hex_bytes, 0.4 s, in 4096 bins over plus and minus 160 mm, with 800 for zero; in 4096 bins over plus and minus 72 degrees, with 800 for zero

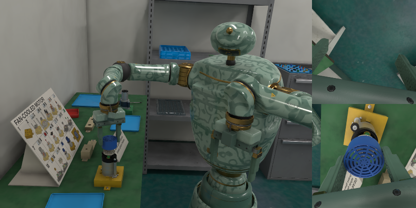R -155 496 966, 0 100 1, -89 0 -45, 57. L 224 402 660, 0 100 0, 66 0 -75, 110. Base. Camera 672, 2 33 94, 100 -5 0

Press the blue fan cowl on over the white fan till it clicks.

7FD80687F7FE80F815927800800800800800800000800800800
